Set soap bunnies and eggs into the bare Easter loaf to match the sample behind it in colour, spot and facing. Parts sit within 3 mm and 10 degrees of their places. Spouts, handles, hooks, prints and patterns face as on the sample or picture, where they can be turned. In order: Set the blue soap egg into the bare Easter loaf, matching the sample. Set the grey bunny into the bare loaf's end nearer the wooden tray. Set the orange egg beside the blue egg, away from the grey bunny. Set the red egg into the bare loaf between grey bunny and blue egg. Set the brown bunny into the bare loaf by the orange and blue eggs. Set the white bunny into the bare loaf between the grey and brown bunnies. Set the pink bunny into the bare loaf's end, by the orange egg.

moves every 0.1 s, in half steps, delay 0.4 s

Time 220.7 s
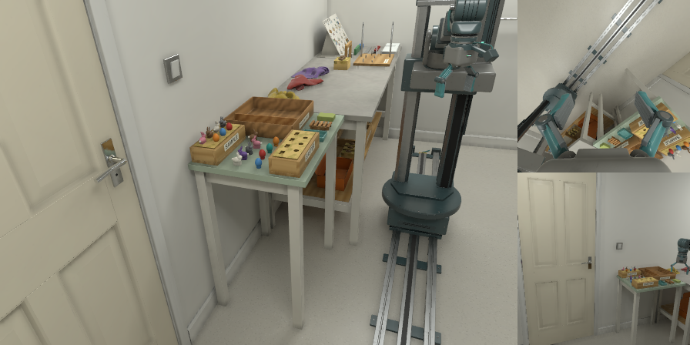C529 R632590510498600496407497462096e642540534

hold
R500494500
R500480500e500480500
R500462500e500462500
R500444500e500444500
R500434500e500434500
R500434500e500434500
R500442500e500440500
R500460500
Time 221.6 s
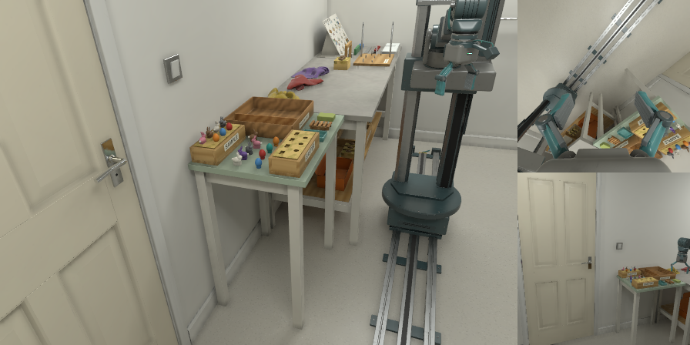C529 R632588510498600496407497462096e642537534

hold
hold
R500496500
hold
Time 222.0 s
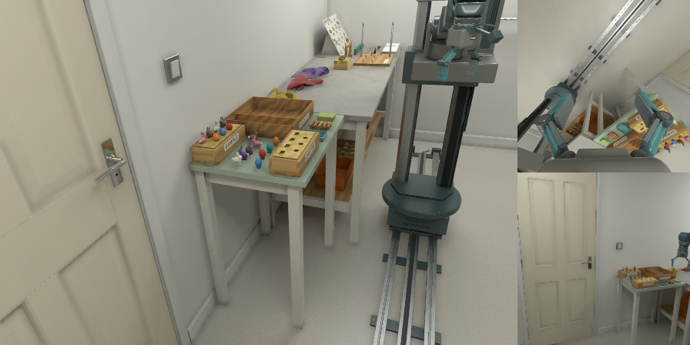C529 R632578510498600496407497462096e642528534

hold
hold
hold
B501500500
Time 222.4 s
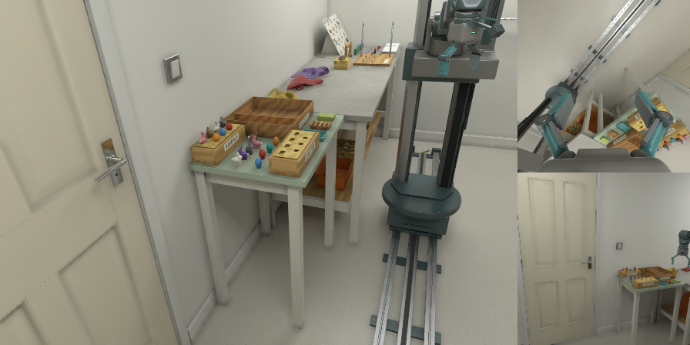C529 R632575510498600496407497462096e642525534

B505500499
B510500498
B516500497
B521500496
B525500496
B530500495
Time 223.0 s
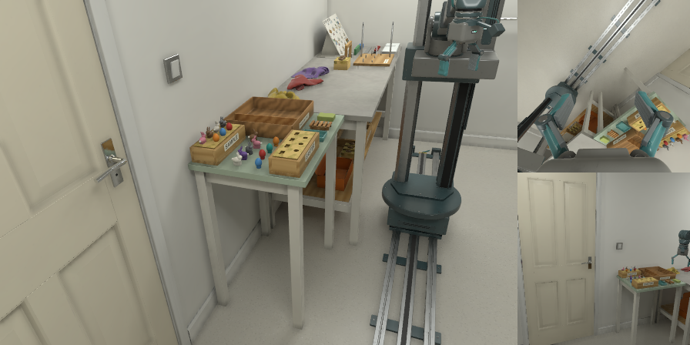C529 R632575509498600496407497462096e642525534

B535501494
B540501492
B544501492
B548501491
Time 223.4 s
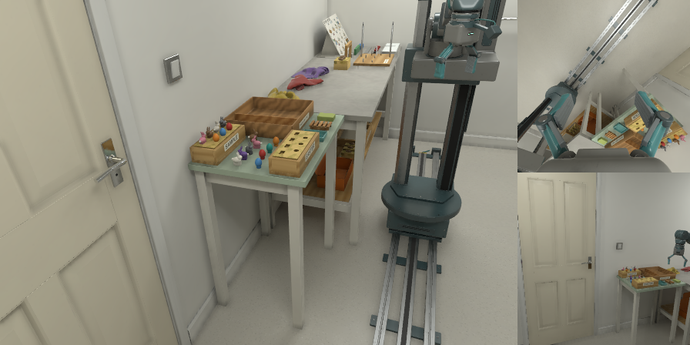C529 R626575503498600496407497463096e636525527

B552502491
B556502490
B560503489
B563504488
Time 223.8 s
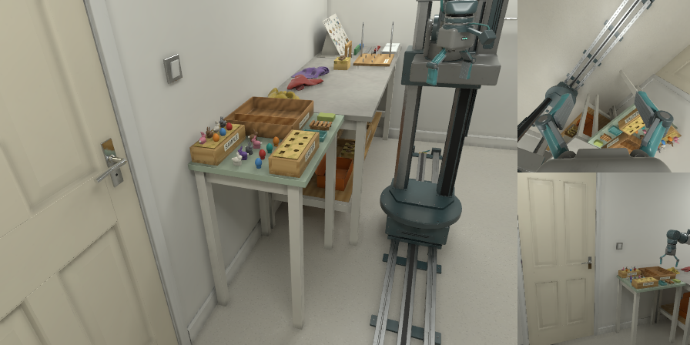C529 R616575490498600496406497465096e626525514

B566504488
B568504488
B570506488
B573507487
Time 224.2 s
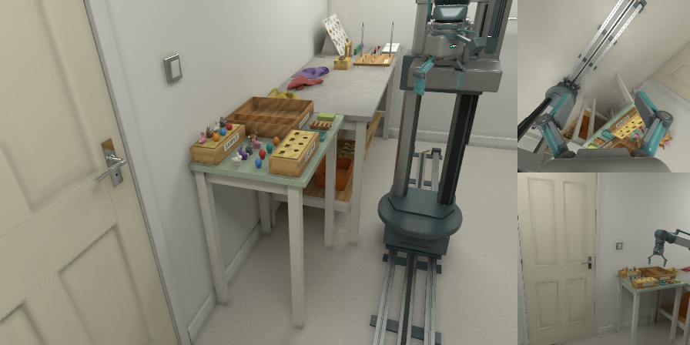C529 R601575471498600496405497468096e612525495

B575507486
B576508486
B576509486
B577510486
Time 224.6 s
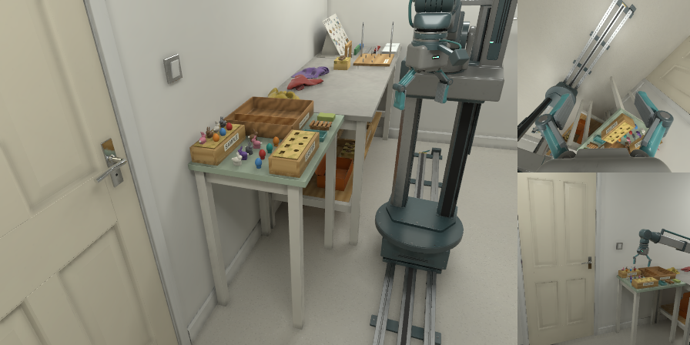C529 R582575449498600496404497471096e595525472

B578511486
B578511486
B577512486
B576513486
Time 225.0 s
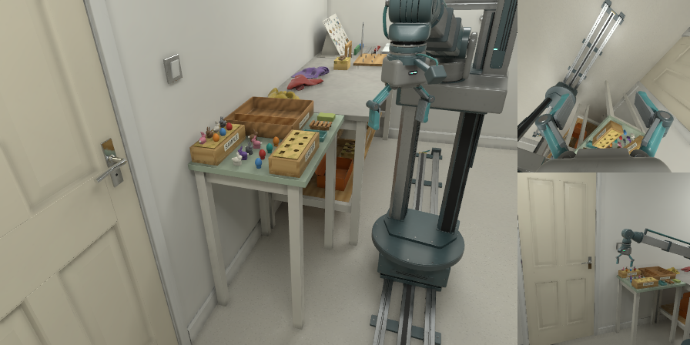C529 R562575424498600496403497475096e575525447

B574514486
B573514487
B571514487
B569515487
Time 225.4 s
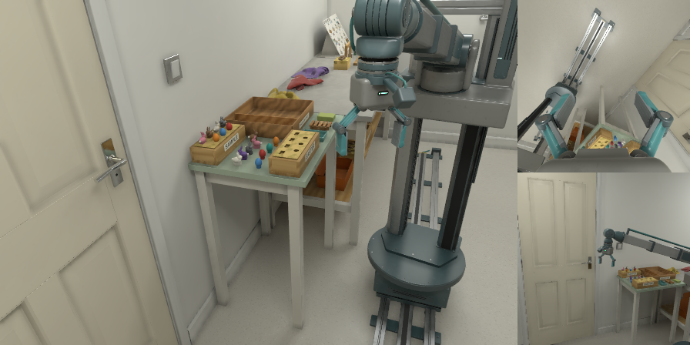C529 R541575399498600496402497479096e555525421

B567515487
B564514488
B561515489
B557515490
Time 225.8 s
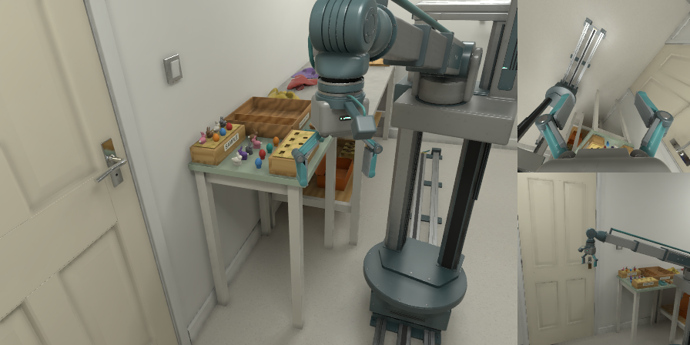C529 R521575375498600496401497483096e537525397

B554514490
B550513491
B546512491
B542512492
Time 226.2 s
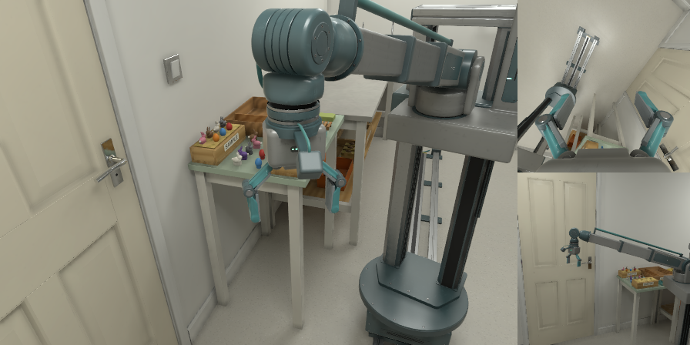C529 R504575354498600497401497487096e520525376

B537511493
B533510494
B528508495
B524507495
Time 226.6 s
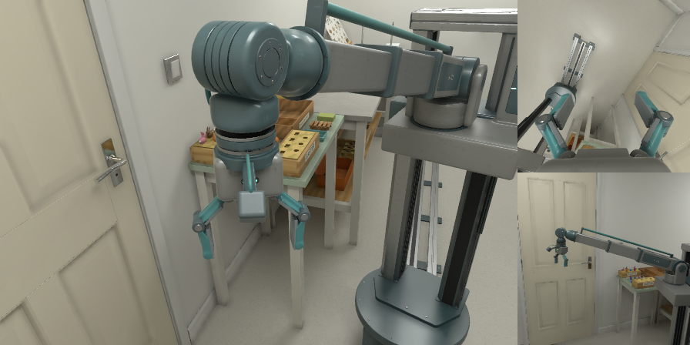C529 R490575338497600497401497489096e507525359

B519506496
B514505497
B509503499
hold
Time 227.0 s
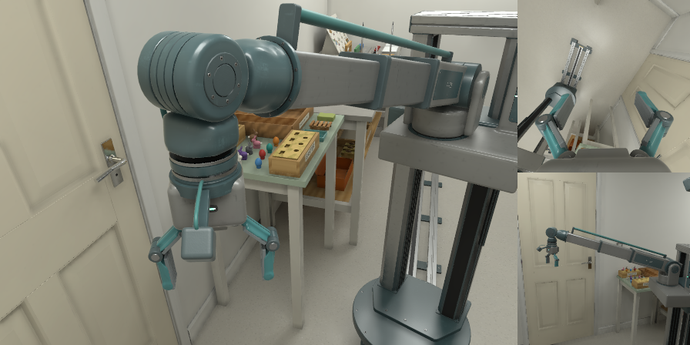C529 R481575327497600497400497491096e498525347

hold
hold
hold
hold
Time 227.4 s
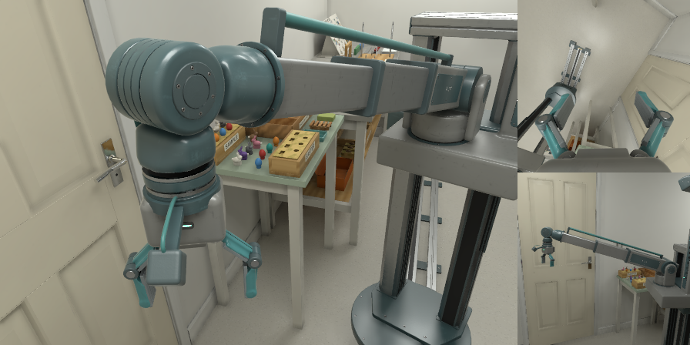C529 R477575322497600497400497492096e494525342

hold
hold
E494504
E473518
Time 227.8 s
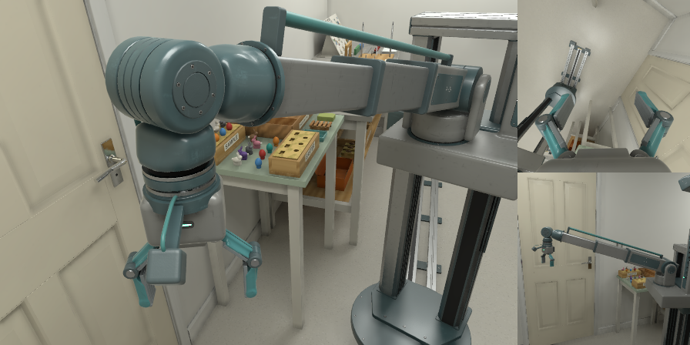C529 R477575322497600497400497492096e494525342

E442539
E412559
E398570
E404565
E431547
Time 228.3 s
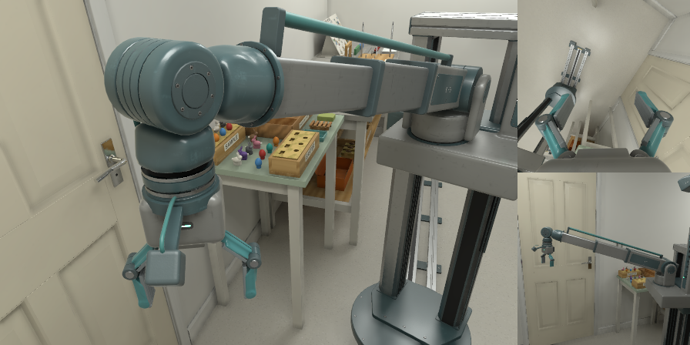C529 R477575322497600497400497492096e494525342

hold
hold
hold
hold
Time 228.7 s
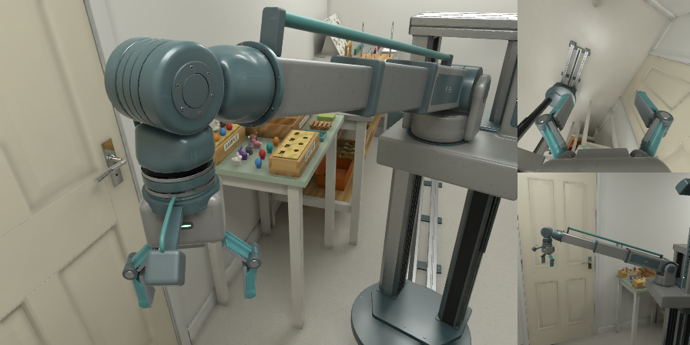C529 R477575322497600497400497492096e494525342

hold
hold
R501500524501490504460
R501500549502480506460
R502500583504468512460
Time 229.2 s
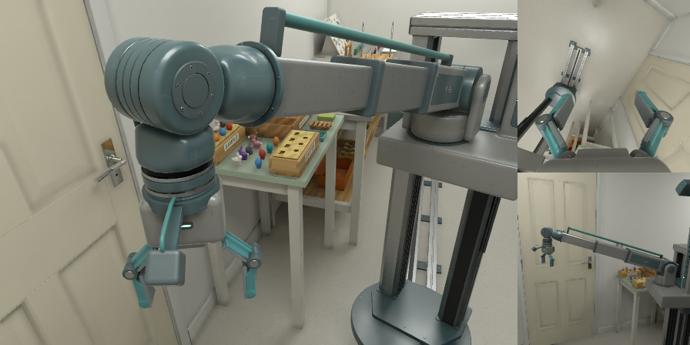C529 R477575322497600497400497492096e494525342

R501500606505460514460
R501502619508454517460
R503504625508452517465
R502504628510452517500
R502504630513452518500
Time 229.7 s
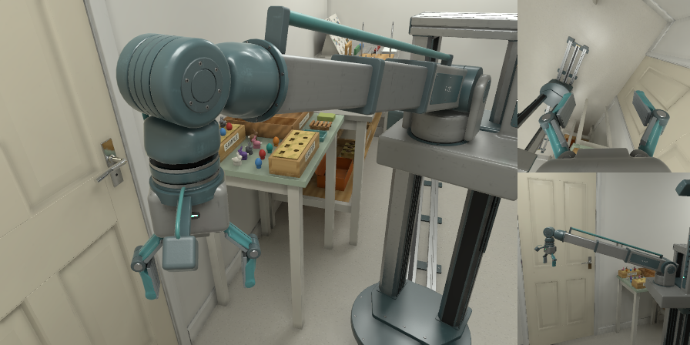C529 R477575327495600497401494484086e496525347

R502504630515452516500
R502506633518452517500
R502508633519452516500
R502508633521452515500
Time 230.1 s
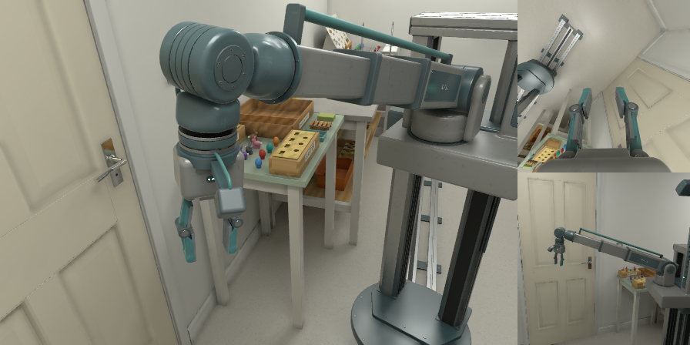C529 R478576346487599498409487460039e502526364

R502508633522452513500
R504510634524452512500
R503510635526454511500
R504512636526454511500
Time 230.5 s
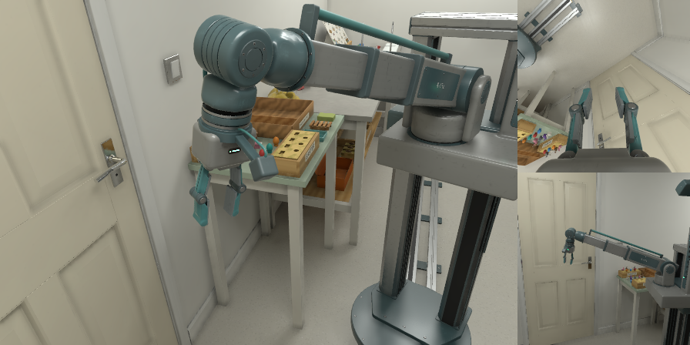C529 R478576366478597502424484438039e508528382

R501512636527456510500
R502514638530456507500
R504514636532458506500
R504516636534458505500
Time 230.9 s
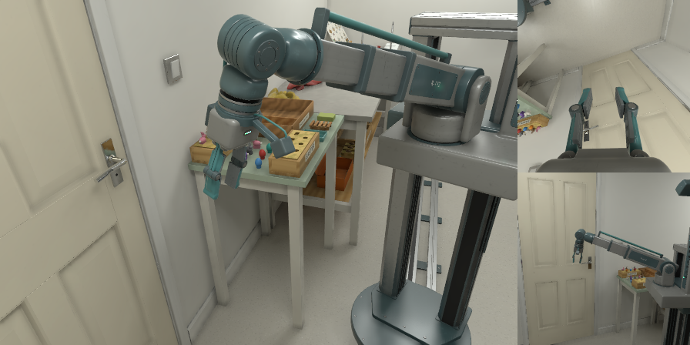C529 R478578386470595506443488419039e513531398

R504516636535460504500
R504518636537460500500
R504520636539462499500
R504520636539462496500
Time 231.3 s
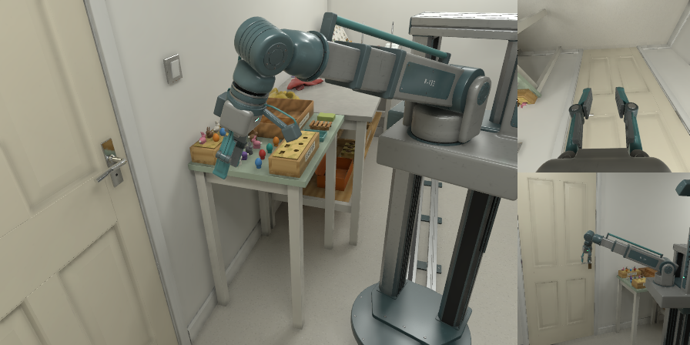C529 R479580407464592512464498407039e518535415

R504522636540464493500
R504522636540466490500
R504524634540468487500
R504524634541468485500
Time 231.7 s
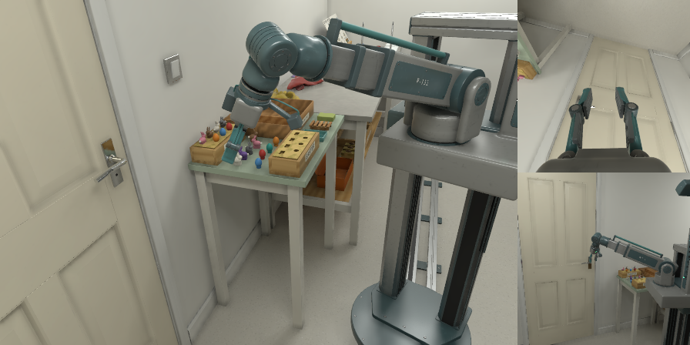C529 R479582428459589521485516402039e522540429

R505526631541470482500
R505528631540470480500
R505528628541472477500
R504530626539472476500
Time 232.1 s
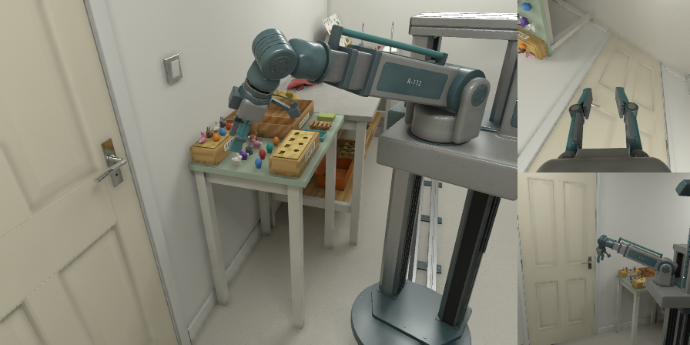C529 R480586449458585531504536407039e525545442

R505530624539474471500
R505532624537476470500
R505534621535476467500
R507536620534476465500
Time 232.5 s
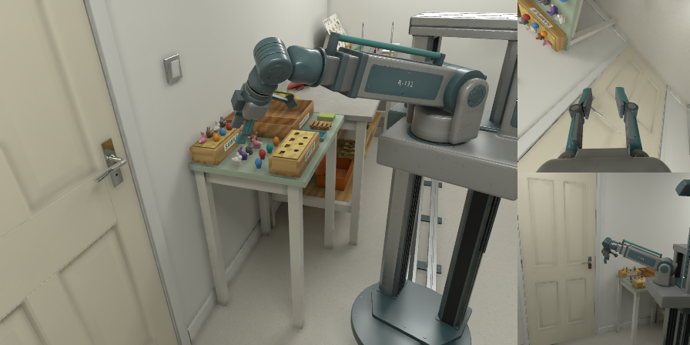C529 R480590469460582542523553418039e525550454

R507538617531478462500
R506540615531478462500
R505542611529480459500
R505542611526480458500
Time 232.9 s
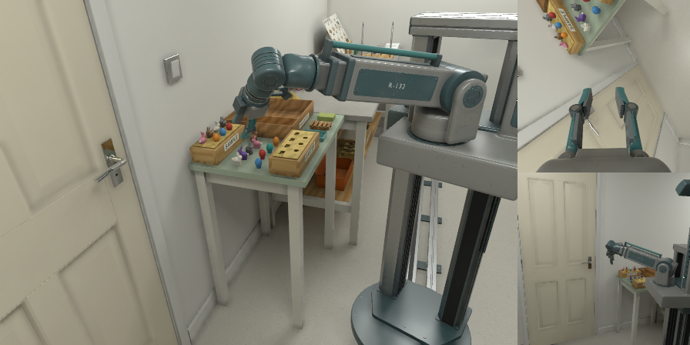C529 R481595488466578553542563434039e524556464

R505544608525480457500
R504548606522482456500
R506552605521482455500
R505556604518482454500
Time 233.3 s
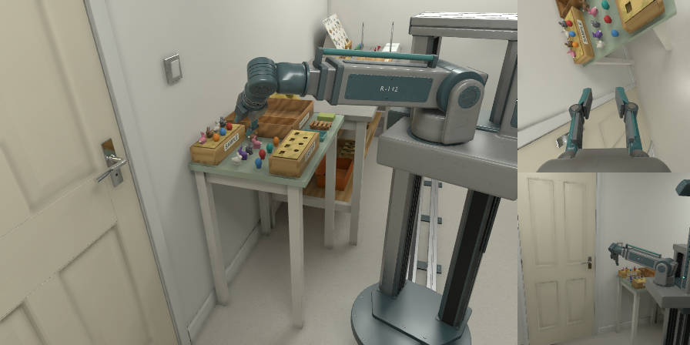C529 R482601506475574562561562451039e521562474

R505558601517482452500
R504564596514482452500
R505572594513484450500
R506580588510484450500
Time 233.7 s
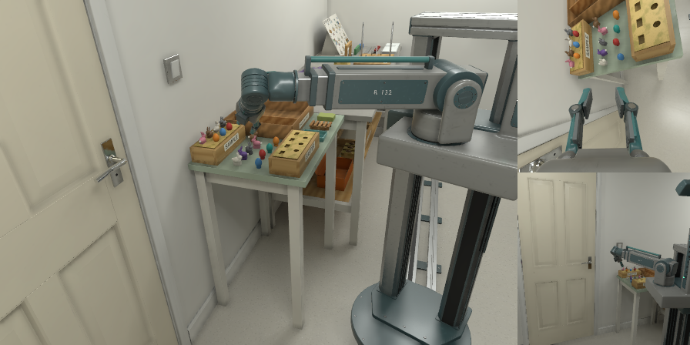C529 R482608523485571569579550465039e516570484

R505592581506486451500
R504600569503488453500
R503598550501492462500
R501584532500494470500
